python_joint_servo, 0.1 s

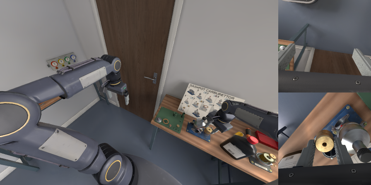R joints 3 32 2 91 -25 59 58, 503 -253 156, 0 0 -100, 72 69 0, 36. L joints -7 -7 -8 102 -21 85 1, 330 314 338, 0 0 -100, 0 100 0, 110. Torso joints 526. Base. Camera 46 37 742, 66 32 -68, 44 -90 0
right.servo_j([0.054, 0.560, 0.040, 1.586, -0.439, 1.030, 1.016])
right.gripper.move(0.036)
left.servo_j([-0.123, -0.124, -0.132, 1.778, -0.367, 1.490, 0.022])
left.gripper.move(0.110)
torso.move(0.526)
base.move(0.000, 0.000, 0.000)

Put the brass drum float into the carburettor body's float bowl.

right.servo_j([0.091, 0.637, 0.030, 1.403, -0.413, 1.110, 0.963])
right.gripper.move(0.034)
left.servo_j([-0.123, -0.125, -0.132, 1.778, -0.368, 1.491, 0.023])
